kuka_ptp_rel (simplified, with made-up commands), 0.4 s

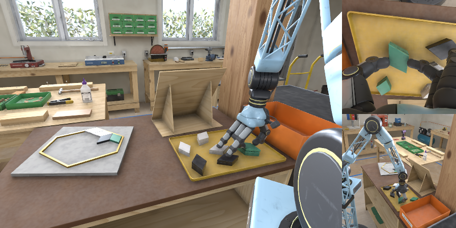R joints 75 30 1 124 0 25 -120, 202 -506 917, 0 0 -100, 69 72 0, 38, tips 0 -33 158, 30 118 163, 0 29 160, -30 118 163. Torso joints 544. Base. Camera 197 210 1329, 41 -82 -39, -89 -45 1

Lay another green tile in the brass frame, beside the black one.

PTP_REL {A1 -1.93, A2 -2.53, A3 -0.58, A4 0.38, A5 0.62, A6 2.12, A7 1.13}
GRIP(23.4)
SET_index({index_x 0.0, index_y -1.7, index_z 1.0})
